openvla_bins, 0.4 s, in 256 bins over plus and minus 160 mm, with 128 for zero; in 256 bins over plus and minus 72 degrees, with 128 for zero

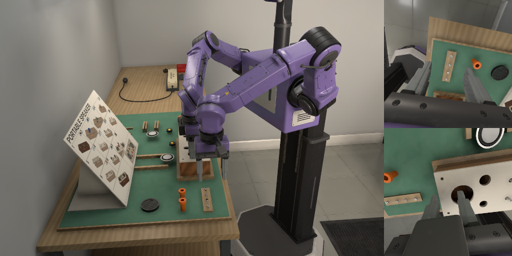R 4 86 1204, 4 89 45, -9 -45 89, 36. L 60 140 1005, 4 89 45, -100 6 -3, 61. Base. Camera 732, -4 -89 -45

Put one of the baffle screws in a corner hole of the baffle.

79 77 168 126 90 109 99 120 147 197 128 128 128 51 128 128 128
